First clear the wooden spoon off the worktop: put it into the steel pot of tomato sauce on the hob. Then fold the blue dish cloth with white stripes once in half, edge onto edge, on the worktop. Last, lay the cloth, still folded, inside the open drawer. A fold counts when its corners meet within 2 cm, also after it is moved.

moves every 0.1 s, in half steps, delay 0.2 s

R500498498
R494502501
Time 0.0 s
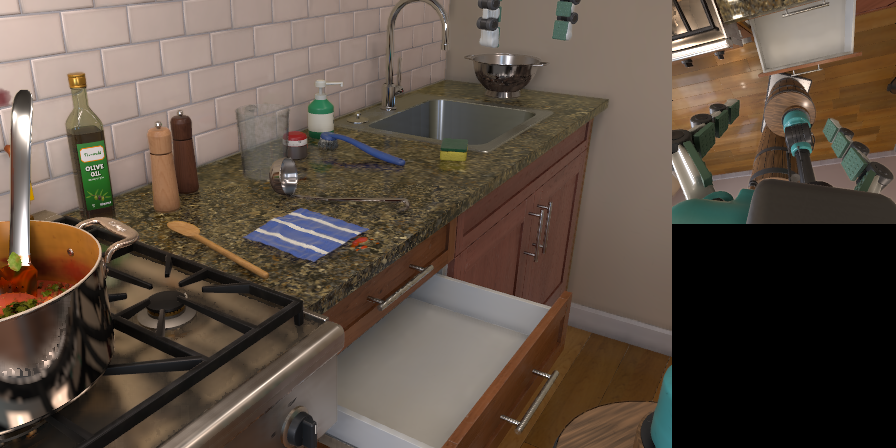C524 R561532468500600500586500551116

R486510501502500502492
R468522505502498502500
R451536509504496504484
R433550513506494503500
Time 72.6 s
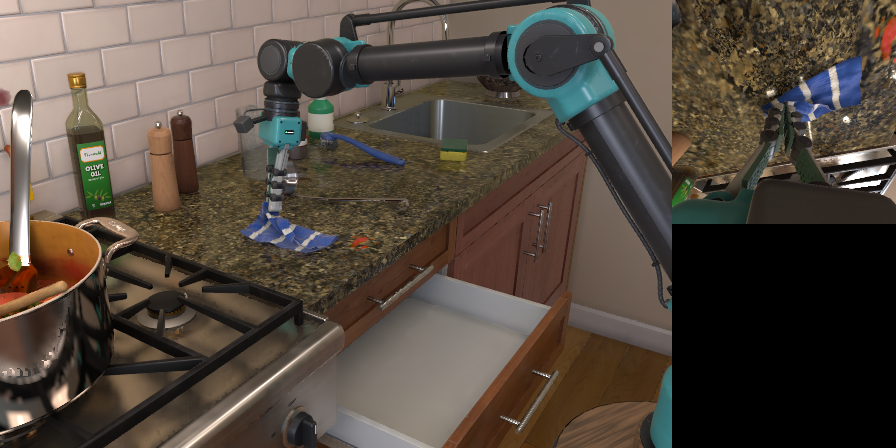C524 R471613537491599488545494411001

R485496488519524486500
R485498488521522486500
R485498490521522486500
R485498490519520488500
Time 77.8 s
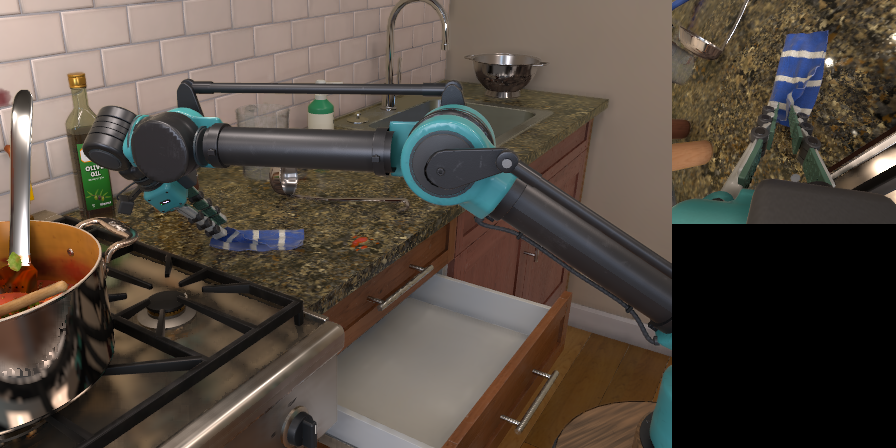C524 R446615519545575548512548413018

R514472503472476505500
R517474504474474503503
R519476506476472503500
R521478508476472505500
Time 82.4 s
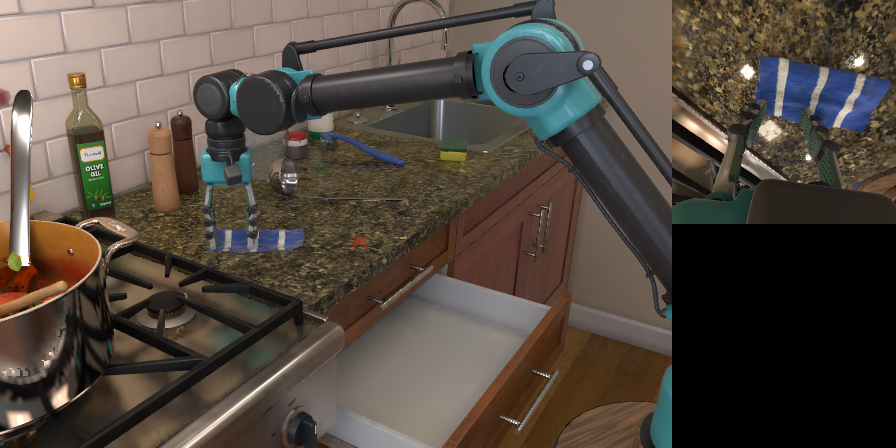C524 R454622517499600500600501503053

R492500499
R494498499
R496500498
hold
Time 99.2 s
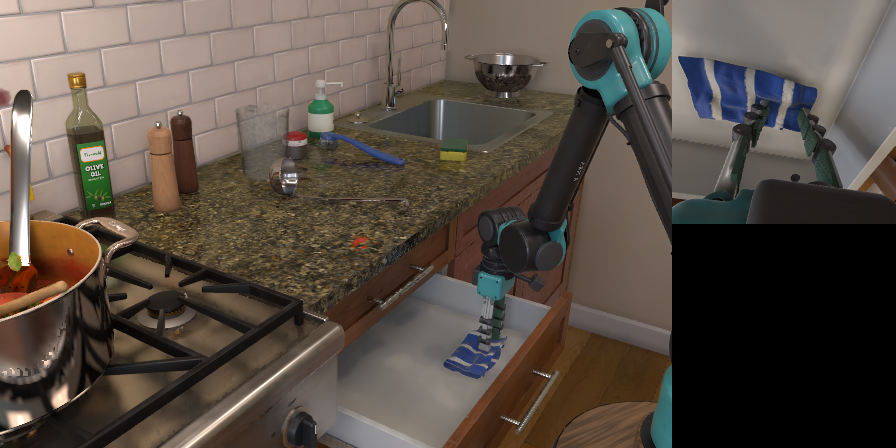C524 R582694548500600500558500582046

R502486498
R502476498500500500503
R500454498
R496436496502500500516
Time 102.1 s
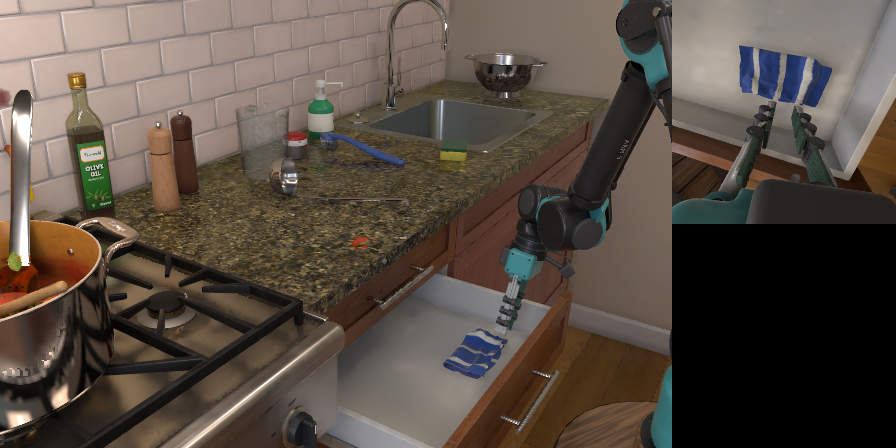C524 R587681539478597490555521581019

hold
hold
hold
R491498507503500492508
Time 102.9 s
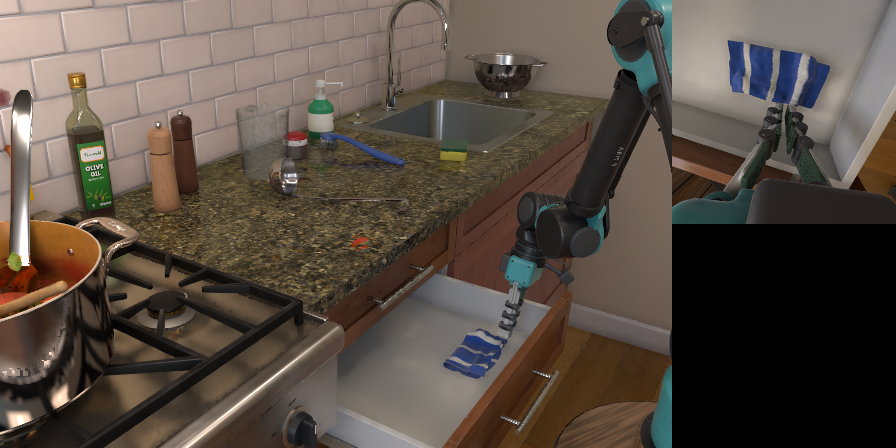C524 R587685541482598491556518581008

R469502527512500479513
R476512521508500485500
R483522514
R493526507502500498500
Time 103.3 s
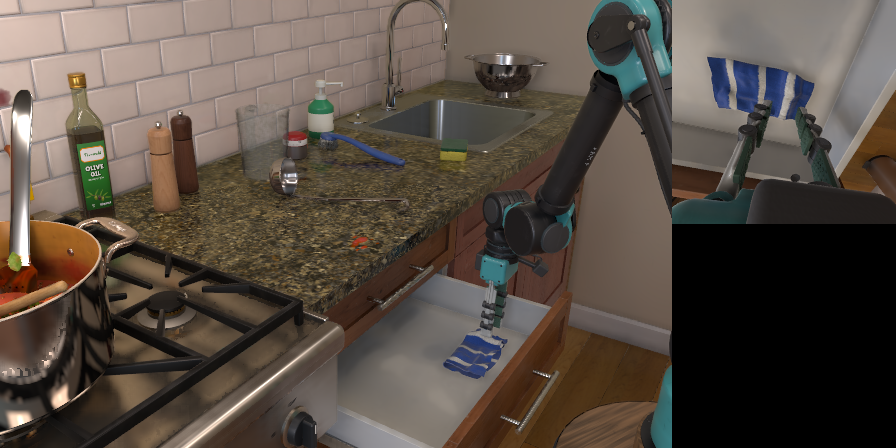C524 R581686548498600499557502582037

R496526502
R500522498
R500518498
hold
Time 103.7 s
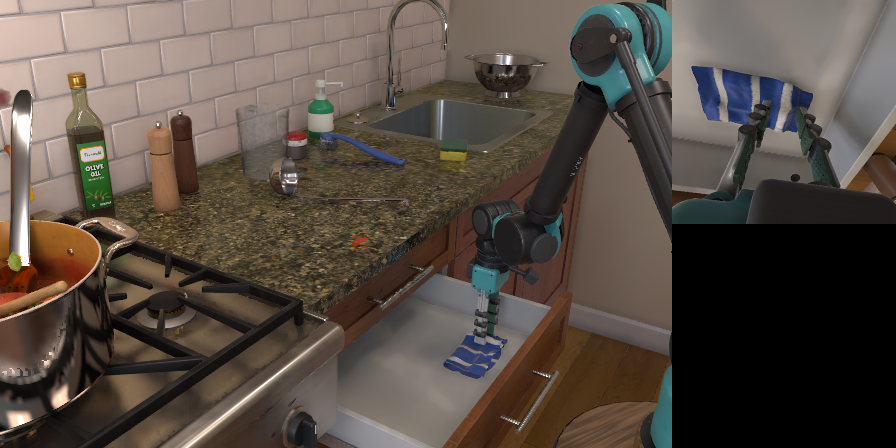C524 R579691549500600500557500582037

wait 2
R500498500
R500498500500500500490
R500498500500500500490
R498498500500500500490
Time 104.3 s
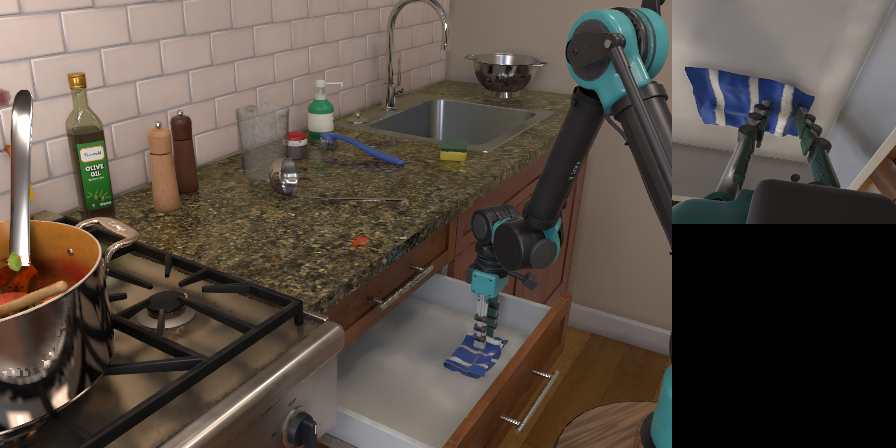C524 R579694549500600500557500582037

R500498498
hold
R500498498500500500490
R498498500500500500490
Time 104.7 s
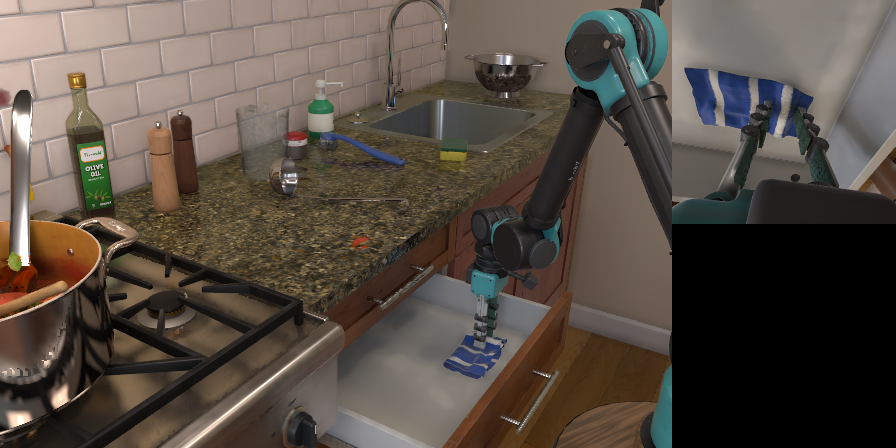C524 R579694549500600500557500582028

R500498500500500500490
R502496498500500500491
R500498498500500500493
hold
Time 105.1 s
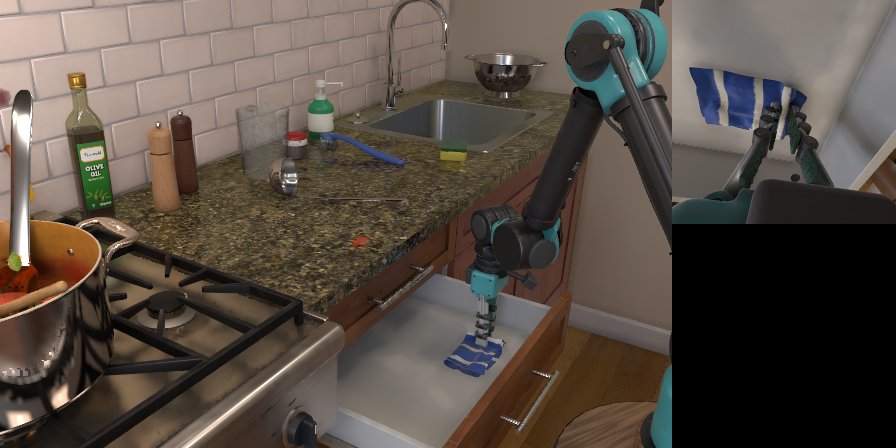C524 R579694549500600500557500582012

hold
R502496498
hold
hold
hold
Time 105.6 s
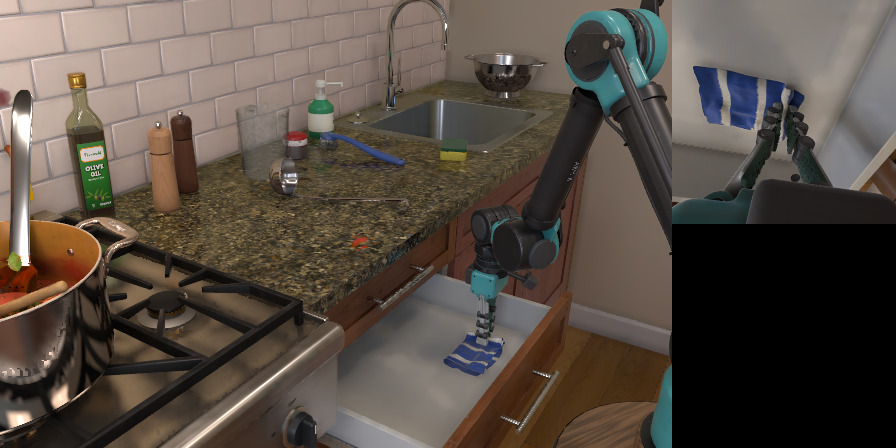C524 R579694549500600500557500582007

R500490496504500498500
R497480492506500497500
R495470490508500495500
R495464490509500493500
R493466489509500493500
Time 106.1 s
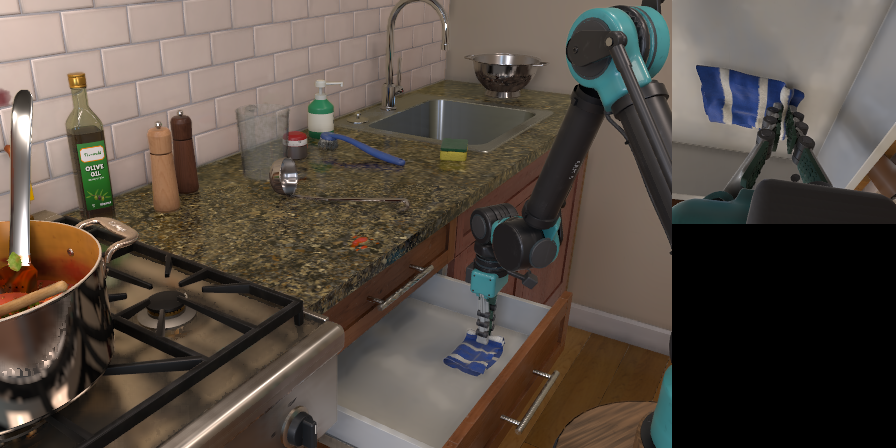C524 R579692549501600502557498582007

R495474490508500495500
R498486496
R500494498502500500500
hold
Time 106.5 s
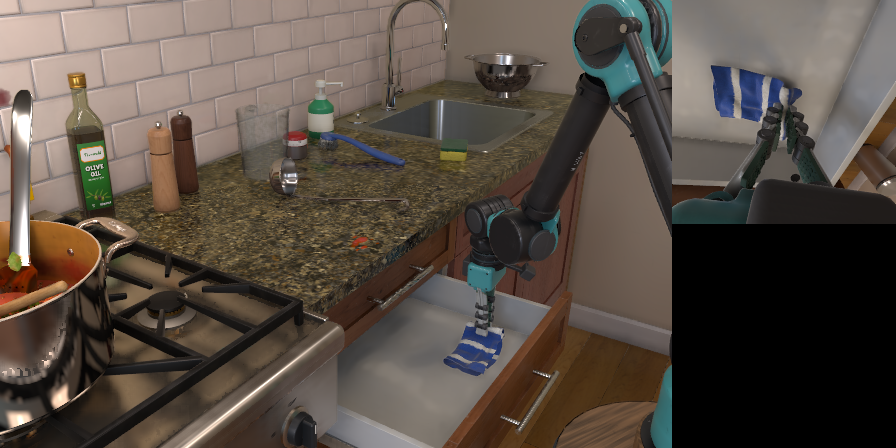C524 R578686547506600508557490581007

hold
hold
R506506497502500498500
R512514497504500498500
R511520493504500498500
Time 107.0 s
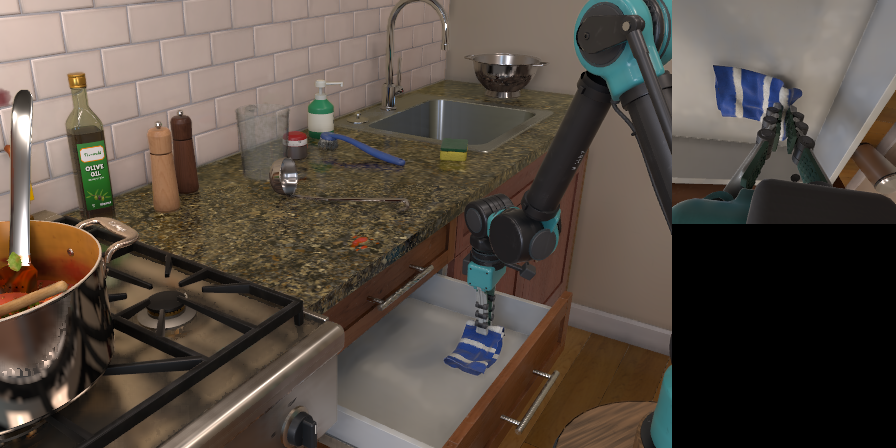C524 R578686547506599508557490581007

R508522485504500498500
R498518480500500500500
R489514475496500502500
R485508473492500505500
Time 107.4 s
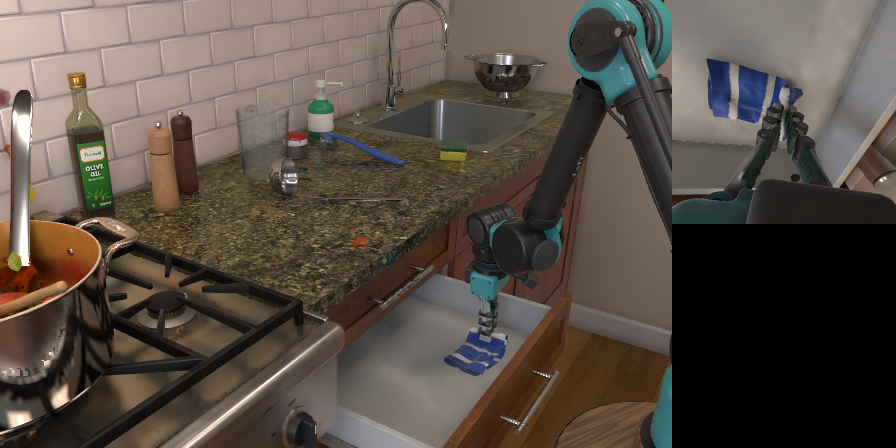C524 R580690545508599511557486581007

R483506474489500507500
R486506477487500509500
R490506483487500509500
hold
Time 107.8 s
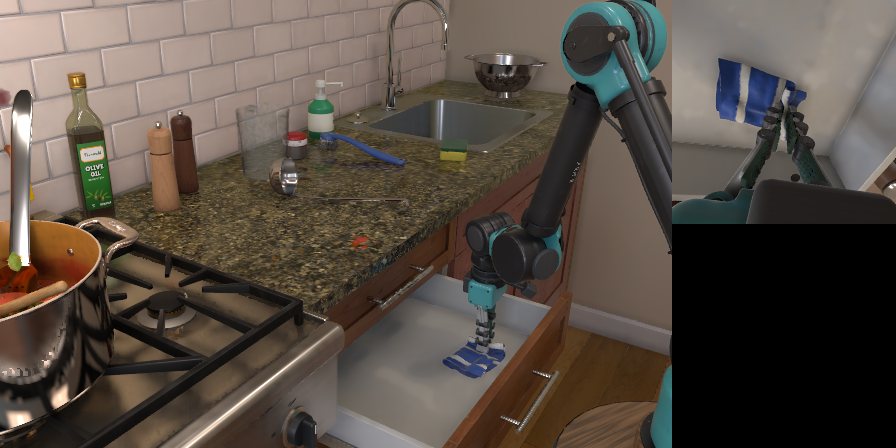C524 R577693540505600506557492582007

R498498496496500502500
hold
hold
R498500498500500500504
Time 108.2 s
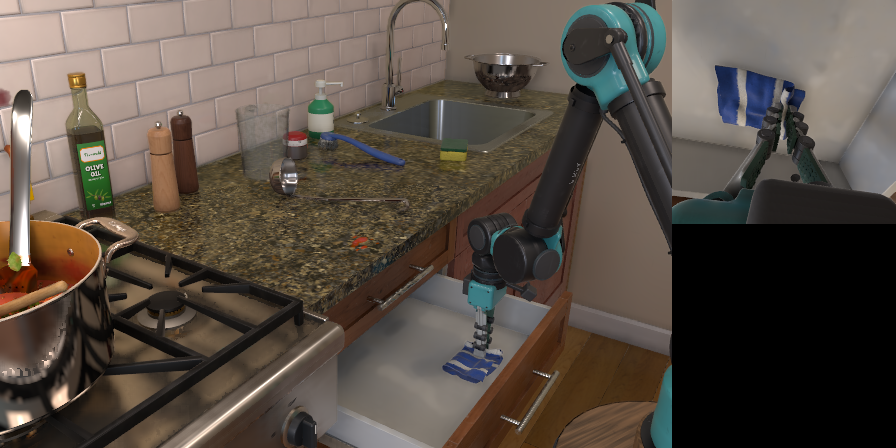C524 R575694538500600500557500582007

R498502498500500500515
R497500494
R495500490500500500524
R493500491
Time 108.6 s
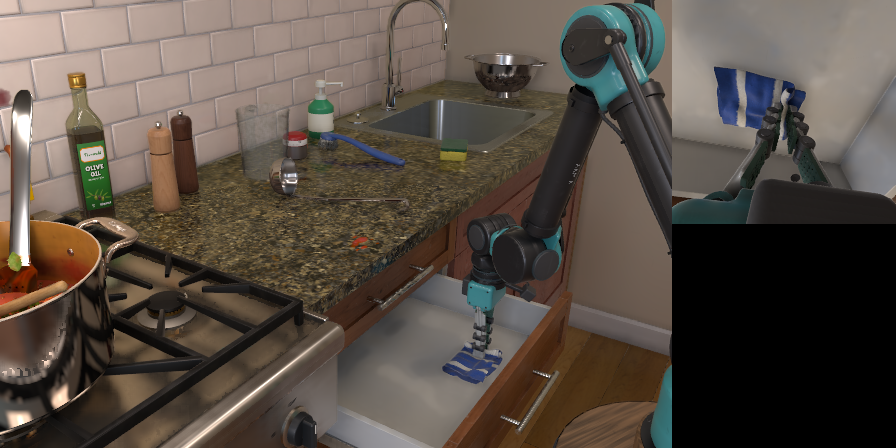C524 R575694538500600500557500582010

R493500493500500500517
R495500490
R495500488500500500517
R495500488
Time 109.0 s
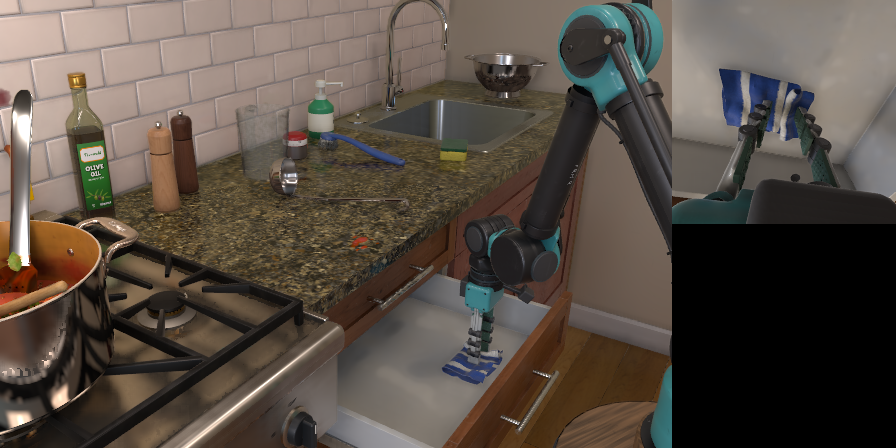C524 R574694536500600500557500582042

R493500491500500500517
R495500490
R495502490
R495500492
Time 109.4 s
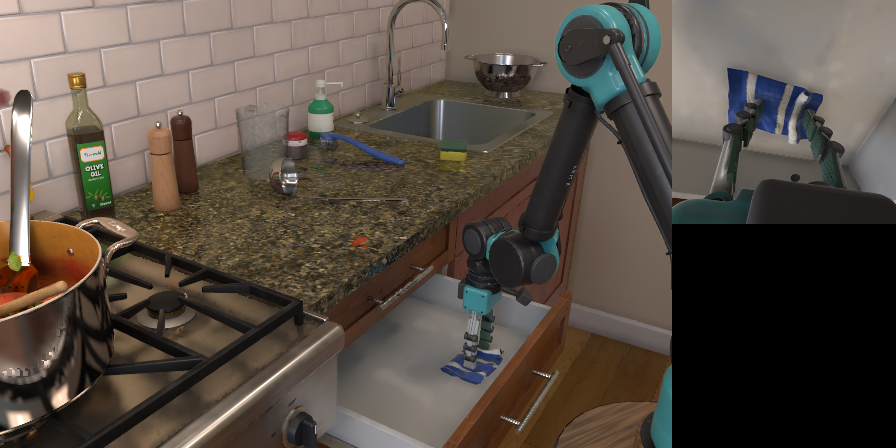C524 R572694534501600500557500582064

R495500494
R497500494
R500500496
hold
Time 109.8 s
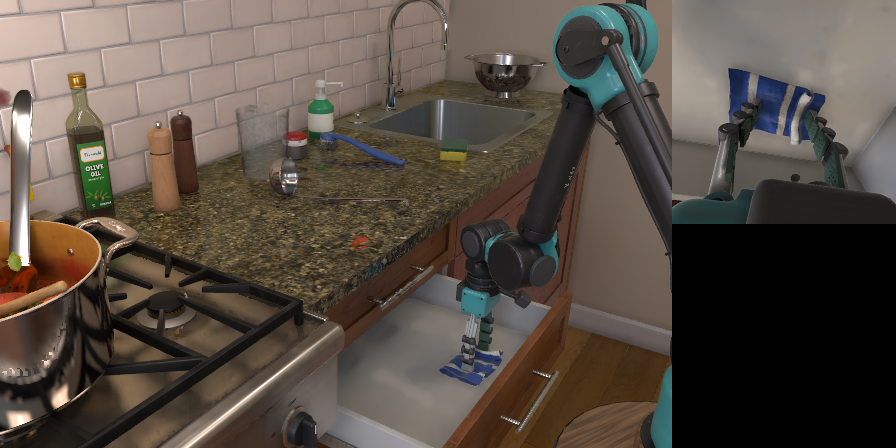C524 R571695533501600500557500582065

hold
R500500500502500500500
R498500500504500498500
hold
hold
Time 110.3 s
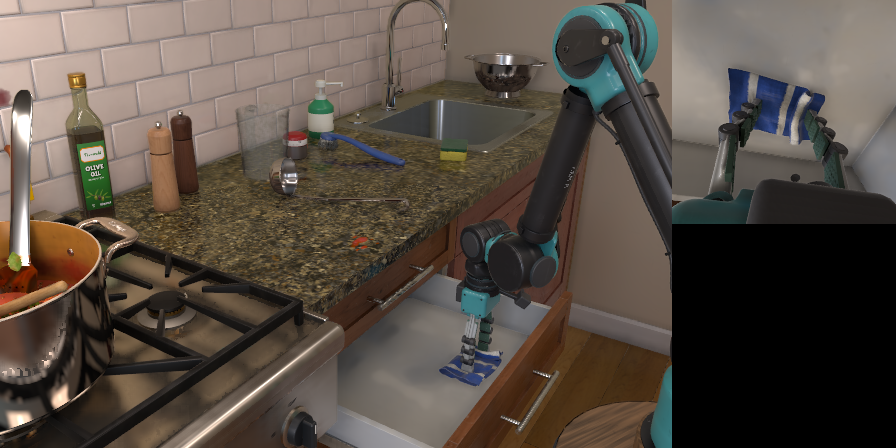C524 R571695532501600501557499582065

hold
R500502500502500500508
R498502498502500500516
R498504496
R497506492500500500525
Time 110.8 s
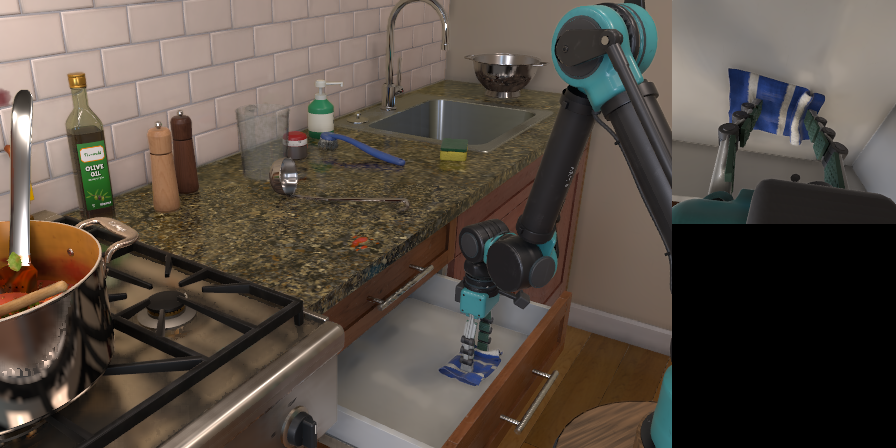C524 R571695532501600501557498582065

R495506490
R493504491502500500523
R493502493
R495500494500500498500
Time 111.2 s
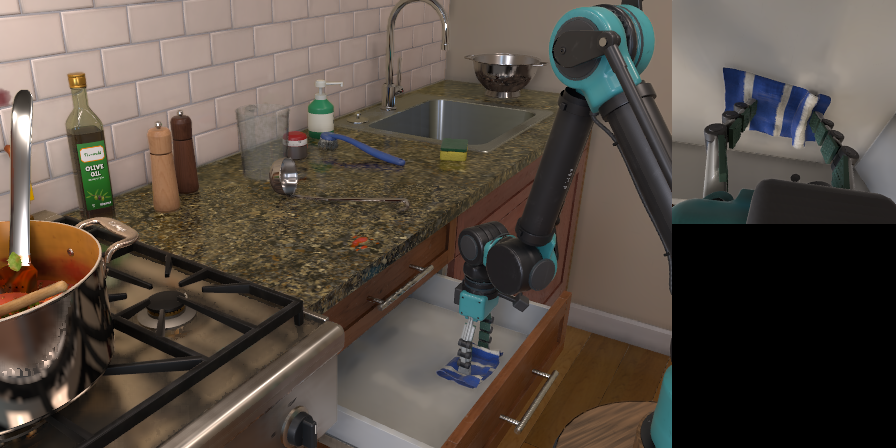C524 R570696531501600501557498582087

R498498496
hold
hold
hold
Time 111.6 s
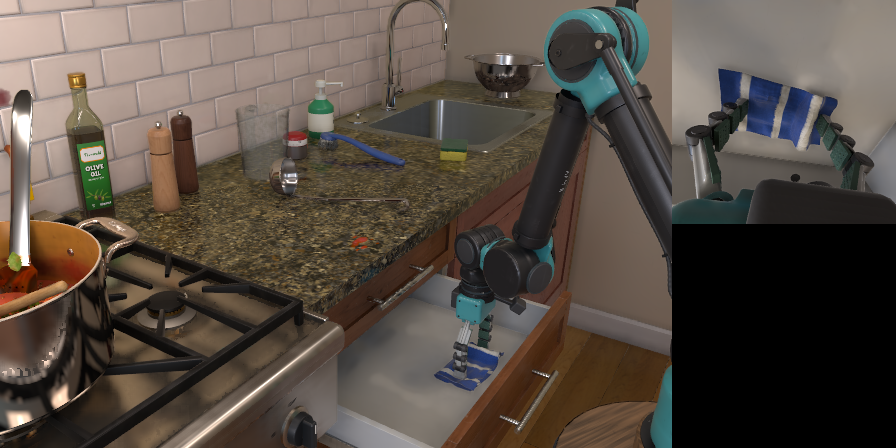C524 R569697530502600502557497582099

R502486502498500502497
R507474507498500502489
R511462511498500502500
R516456514496502504469
R522460518494500505500
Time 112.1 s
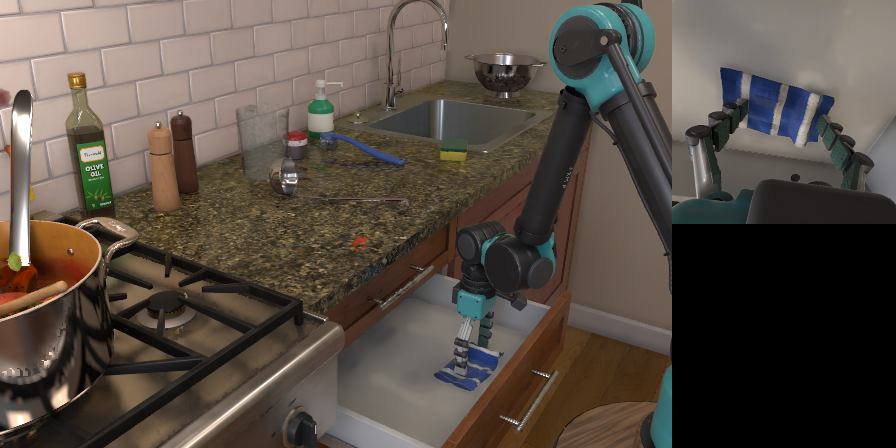C524 R569694531501600501557499582098

R528468519494500505468
R532478521495500507500
R536482518495500507469
R538488518497500508500
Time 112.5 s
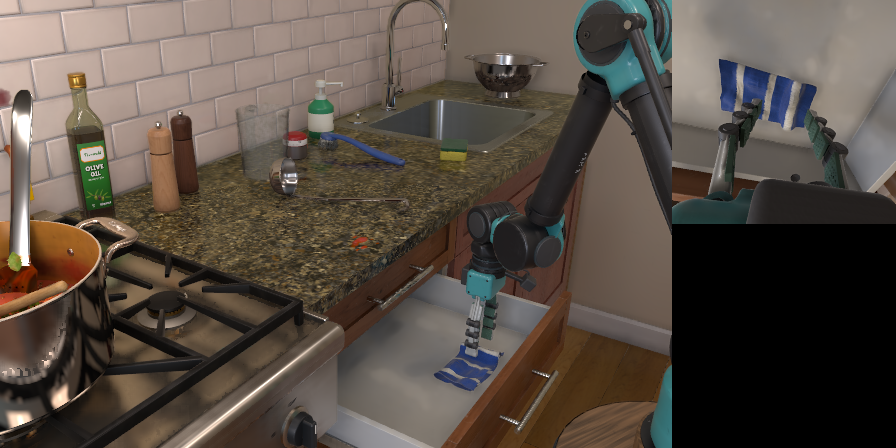C524 R574686535498600497557504582061

R536492516497500510484
R536496514499500512500
R536498514501500514486
R537500512503502514500
